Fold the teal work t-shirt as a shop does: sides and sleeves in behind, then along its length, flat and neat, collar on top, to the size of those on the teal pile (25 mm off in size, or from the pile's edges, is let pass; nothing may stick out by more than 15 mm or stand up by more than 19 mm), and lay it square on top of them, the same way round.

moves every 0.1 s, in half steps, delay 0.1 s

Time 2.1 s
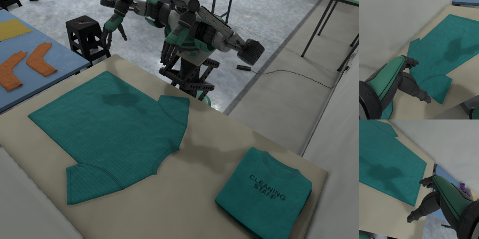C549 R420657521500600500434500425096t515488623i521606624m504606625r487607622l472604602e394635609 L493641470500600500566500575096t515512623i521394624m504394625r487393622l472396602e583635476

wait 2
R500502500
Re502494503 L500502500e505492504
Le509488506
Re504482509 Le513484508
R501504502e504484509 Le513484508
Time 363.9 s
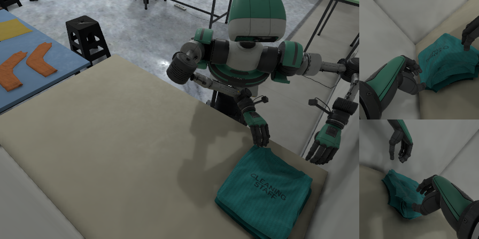C549 R592690390516577438519436425036t515521624i521572626m504572626r488572621l473574609e503630431 L631677366484595474556530577030t515476625i521431625m504431625r487430622l473428609e705645462

R501510497t500501500e493524497
R501508497m500501500e496524498
R500508500i500501500e492524498
R500506500e494524499
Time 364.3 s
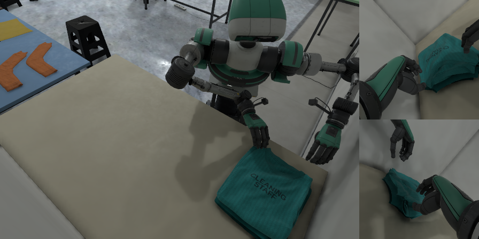C549 R592692389516577438519436425033t515523624i521571625m504571625r488572621l473574609e502635431 L631677366484595474556531577030t515476625i521431625m504431625r487430622l473428609e705644463

R500504500e493516500
Re496508501
hold
hold
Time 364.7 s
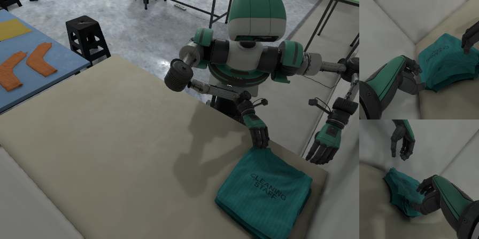C549 R592692389516577438519436425033t515523624i521571625m504571625r488572621l473574609e501638431 L631677366484595474556531577030t515476625i521431625m504431625r487430622l473428609e705644463

hold
R500504500
R502506499498498501500
R503508498
R502510499e497522499
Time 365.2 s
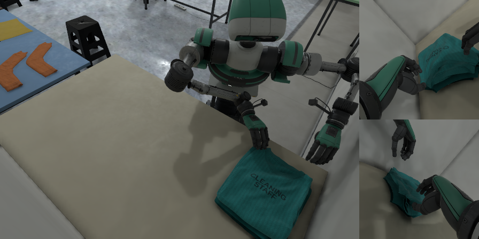C549 R592693389516576438519436426034t515523624i521571625m504571625r488572621l473574609e501639430 L631677366484595474556531577030t515476625i521431625m504431625r487430622l473428609e705644463

R502510499e494530499
R501510497e497526499
R502510496e500518500
R503510498
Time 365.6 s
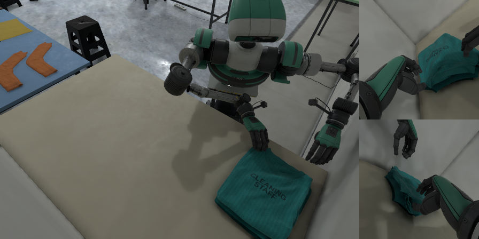C549 R593696388516577438519436426034t515523624i521571625m504571625r488572621l473574609e500644430 L631677366484595474556530577030t515476625i521431625m504431625r487430622l473428609e705645462

R503510501
R503506498
R504502492
R506500491
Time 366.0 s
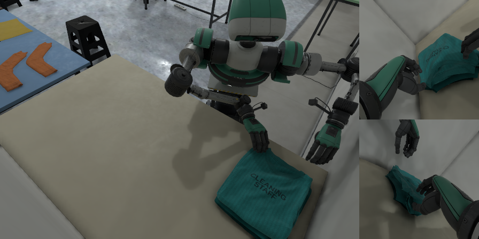C549 R593697388516576438519436426033t515523624i521571625m504571625r488572621l473574609e501646430 L631677366484595474556531577030t515476625i521431625m504431625r487430622l473428609e705644463

R506500491t500499500
R505500489
R505500489
R505500489t499500500
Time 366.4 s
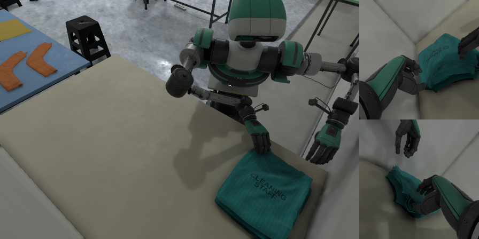C549 R595698385516576438519436426034t515522624i521571625m504571625r488572621l473574609e502646430 L631677366484595474556531577030t515476625i521431625m504431625r487430622l473428609e705644463

R503498491
R502498489
R503498491
R502500492
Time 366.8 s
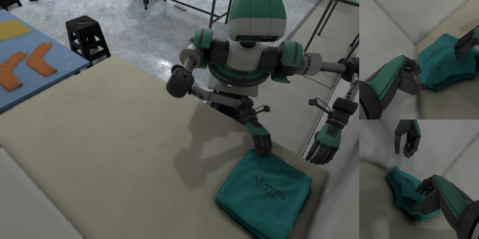C549 R595697383516576438519436426034t514522624i521571625m504571625r488572621l473574609e502646430 L631677366484595474556531577030t515476625i521431625m504431625r487430622l473428609e705644463

R502498492t501500500
R500498493e503492498
R499498496
hold
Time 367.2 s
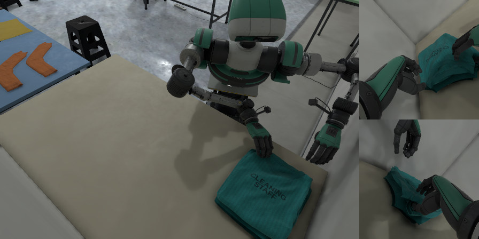C549 R596697381516577438519436426034t515522624i521571625m504571625r488572621l473574609e503646429 L631677366484595474556530577030t515476625i521431625m504431625r487430622l473428609e705644463

R500498500
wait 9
Rt500501501
hold
hold
hold
hold
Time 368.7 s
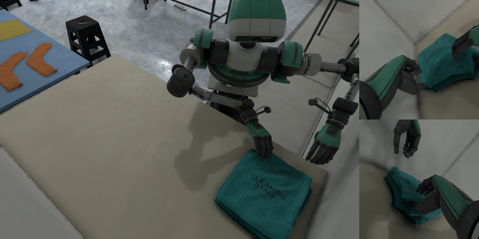C549 R596697381516576438519436426034t515523625i521571625m504571625r488572621l473574609e503645429 L631677366484595474556531577030t515476625i521431625m504431625r487430622l473428609e705645463

Rt500500499
hold
hold
hold
Rt500499500
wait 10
R500496500
R499492498
R499488498
R500488500
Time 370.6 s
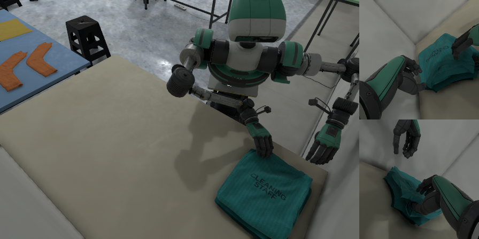C549 R596696381516576438519436426035t515522624i521571625m504571625r488572621l473574609e503645429 L631677366484595474556531577030t515476625i521431625m504431625r487430622l473428609e705645463

R501488502
R500490500t500503500i500498500m500498500r500498500l500497500
R500494500t500505500i500497500m500499500r500494500l500494500
R499498503t500502500i500498500m500498500r500499500l500498500
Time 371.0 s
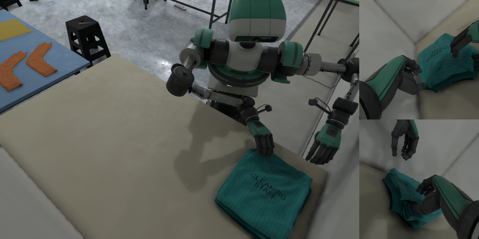C549 R596694381516576438519436426034t515522624i521571625m504571625r488572621l473574609e502644429 L631677366484595474556531577030t515476625i521431625m504431625r487430622l473428609e705645463

Rt500503500i500498500r500495500l500496500
R498500504t501512497i500494498m500496499r500495500l500496500
R499502506t500504500i500495500m500496500r500496500l500497500
R499502506t500503500m500496500r500496500l500496500
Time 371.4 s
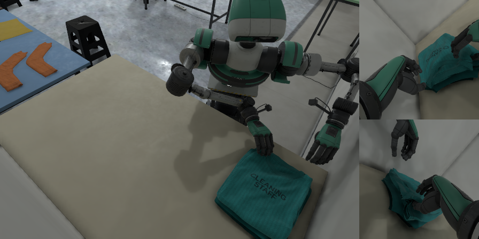C549 R596694382516576438519436426025t515528624i521567625m504569625r488566621l472568609e502644430 L631677366484595474556531577030t515476625i521431625m504431625r487430622l473428609e705645463

R501502504t499499501i500499501m500496501
R498502504t500502500i500496500m500496500r500496500l500495500
R499502506t500503500i500495500m500495500r500497500
R499502506t500503500i500495500m500495500r500496500l500495500
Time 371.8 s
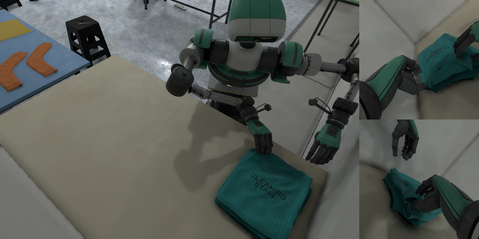C549 R595695383516576438520435426017t515531624i521563625m504563625r488562621l472564609e502644430 L631677366484595474556531577030t515476625i521431625m504431625r487430622l473428609e705645463

R501504504t500503500i500495500m500495500r500496500
R499504503t500503500i500495500m500495500r500495500l500495500
R499502503t500503500i500495500m500495500r500495500l500494500
R499500503t500503500i500495500m500495500r500495500
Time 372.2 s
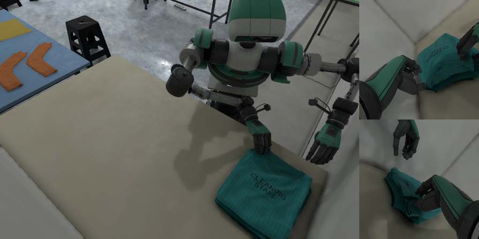C549 R595695383516576438519436426009t515534624i521557625m504558625r488558621l472559609e502645430 L631677366484595474556531577030t515476625i521431625m504431625r487430622l473428609e705645463

Rt499504500i500494500m500495500r500495500l501494500
Rt499504500i500494499m500494500r500495500l501494500
Rt500505500i500493498m500494499r500495500
Rt500504499i500496499m500498499r500496500
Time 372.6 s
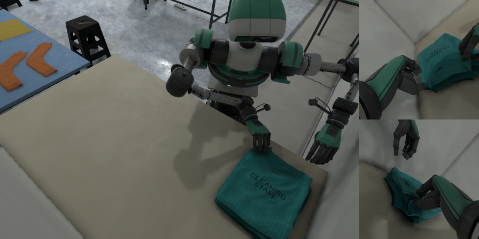C549 R595696384516576438519436426002t515535625i521553626m504553626r487551622l472551610e502645430 L631677366484595474556531577030t515476625i521431625m504431625r487430622l473428609e705645463

Rt501518494i499489496m500495497
Rt503530487i498483493m501491495
Rt504536483i498479490m501489494
hold
R498500501
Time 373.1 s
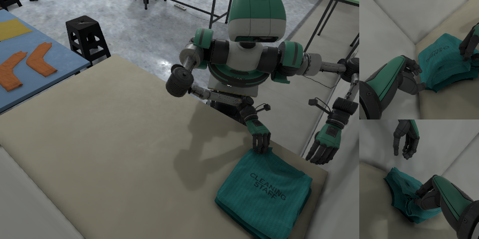C549 R595696384516576438519436426000t515536625i521551626m504552626r487548622l473549609e502645430 L631677366484595474556531577030t515476625i521431625m504431625r487430622l473428609e705645463

hold
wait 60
R500496500
R501492502
R501490502502502499500
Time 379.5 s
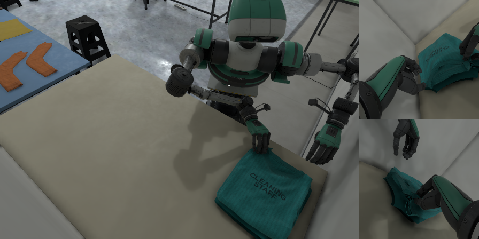C549 R595695384516576438519436426000t515537625i520552626m504552626r487548622l473549609e502645430 L631677366484595474556531577030t515476625i521431625m504431625r487430622l473428609e705645463

R499490503e503490501
R501490504
R500492507
R500494507
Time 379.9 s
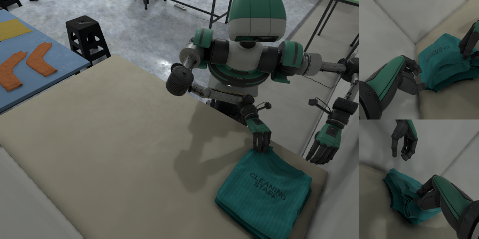C549 R595694384516577438518436425000t515537625i520552626m504552626r487548622l473549609e502643430 L631677366484595474556531577030t515476625i521431625m504431625r487430622l473428609e705644463

R498496508
R499496513
R500498514
R501498516
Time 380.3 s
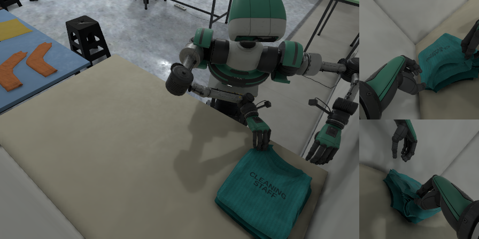C549 R595693386516577438519436425000t515537625i520552626m504552626r487548622l473549609e502643430 L631677366484595474556530577030t515476625i521431625m504431625r487430622l473428609e705644463

R500498514
R499500513
R499504513
R499506510
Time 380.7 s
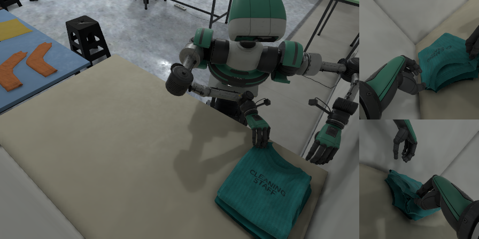C549 R595692389516577438519436425000t515537625i520552626m504552626r487548622l473549609e501644430 L631677366484595474556531577030t515476625i521431625m504431625r487430622l473428609e705644463

R500506507
R500506507e506498498
R500506507
hold
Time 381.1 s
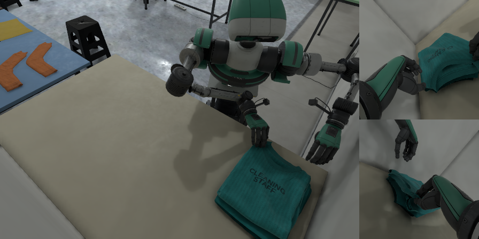C549 R595694391516577438518436425000t515537625i520552626m504552626r487548622l473549609e502644430 L631677366484595474556530577030t515476625i521431625m504431625r487430622l473428609e705644463

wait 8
R500500500
hold
hold
hold
hold
hold
R496498498
R495500496
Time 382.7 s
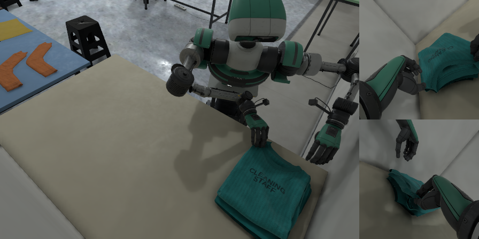C549 R595694391516577438519436425000t515537625i520552626m504552626r487548622l473549609e502644430 L631677366484595474556531577030t515476625i521431625m504431625r487430622l473428609e705644463

R495500496497500499500
R497500495
R497502495
R495504496
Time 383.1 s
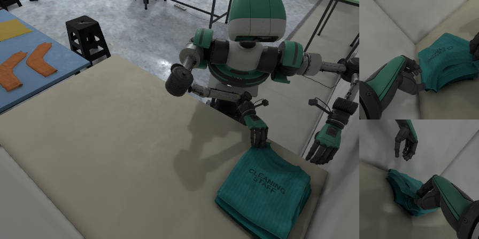C549 R594694390516576437518435426000t515537625i520552626m504552626r487548622l473549609e501645430 L631677366484595474556531577030t515476625i521431625m504431625r487430622l473428609e705644463

R495504496
R498504497
R499504498
hold
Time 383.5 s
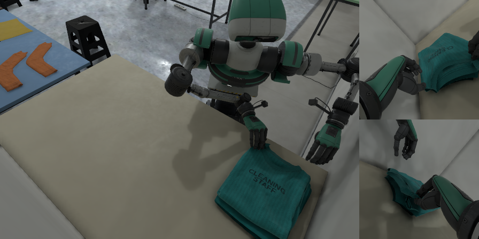C549 R593695389516576437518435426000t515537625i520552626m504552626r487548622l473549609e501645430 L631677366484595474556531577030t515476625i521431625m504431625r487430622l473428609e705644463

hold
hold
R499498498500498500500t504532485i499481492m501490495r500501500l500501500
R499496498t502521492i500490496m500495497r500503500l499504500
R499494498t501503498i501504499m500506499r500510500l498514501
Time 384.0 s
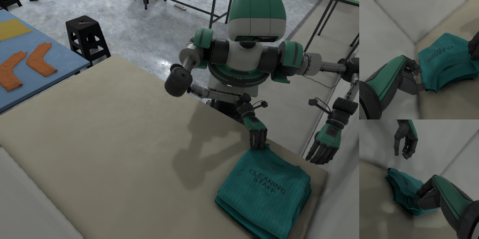C549 R593696389516576437519435426000t515537625i520552626m504552626r487548622l473549609e500645430 L631677366484595474556531577030t515476625i521431625m504431625r487430622l473428609e705644463

R502492499t500503499i500506501m499503499r500506500l500507500
R502492499t500497499i500509499m500508499r500507499l500507500
R500494500501500502500t500499500i500505499m500503500r500503500l501501499
R500494500t500493500i500507499m500507500r500508500l501506500
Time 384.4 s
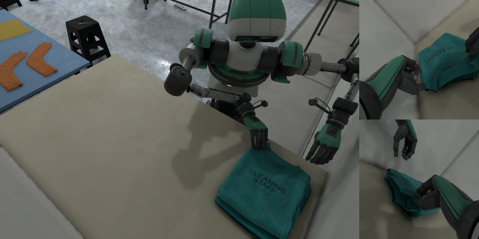C549 R593694389517576437519435426005t515537624i521557626m504556625r487556622l472558610e500644430 L631677366484595474556531577030t515476625i521431625m504431625r487430622l473428609e705644463

R500494500t500490500i500510500m500510500r500509500l500507500
R500494500t500489500i500509500m500510500r500509500l499512500
R499492503502500499500r500508500l500508500
R498494508503500501500l501506500e500490500
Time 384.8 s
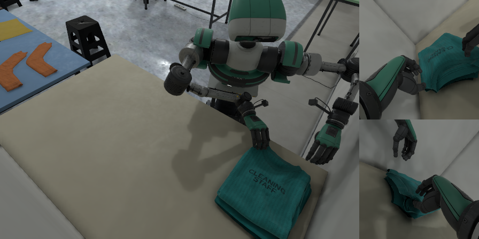C549 R593693389516577438520436426025t515527624i521567625m504567625r487565621l472566610e500644430 L631677366484595474556531577030t515476625i521431625m504431625r487430622l473428609e705644463

R497494517503502501500l501502500e500490500
R494494523503502501500e501494502
R493494529503502501500
R492496527504504502500
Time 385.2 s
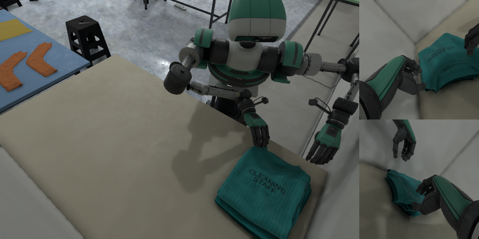C549 R593692392516578439519437425031t515524624i521569625m504570625r487570622l473572610e500642431 L631677366484595474556531577030t515476625i521431625m504431625r487430622l473428609e705644463

R494494523506504501500
R496490515508506502500
R496484508508510502500
R495478503511514502500
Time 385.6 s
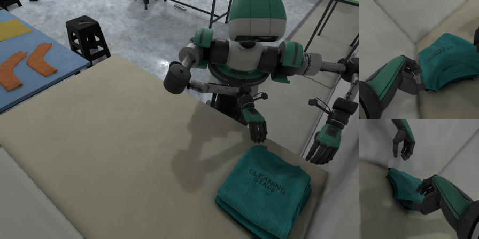C549 R591691397513580442517441421031t515524624i521569625m504570625r487570622l473572609e499642431 L631677366484595474556530577030t515476625i521431625m504431625r487430622l473428609e705644463

R496474501516518502500
R494470499517522501500e520488494
R494468499516522502500e520486494
R496468498516520502500e518490495
